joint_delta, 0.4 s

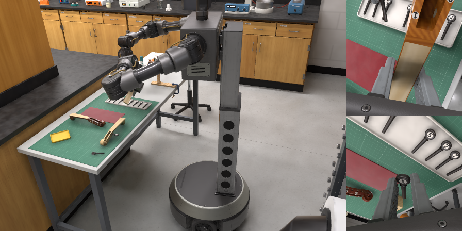R joints 79 21 -91 87 -63 2 27, 545 -51 922, -2 42 -91, -81 -54 -23, 19. L joints 70 32 -82 128 -69 -38 76, 459 78 953, 37 -42 -83, -91 1 -42, 27. Torso joints 794. Base. Camera -164 1629 1759, 20 -84 -51, -98 -21 -4

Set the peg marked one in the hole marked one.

R578475487547491549260496 L500500500501500500500473 B500500500
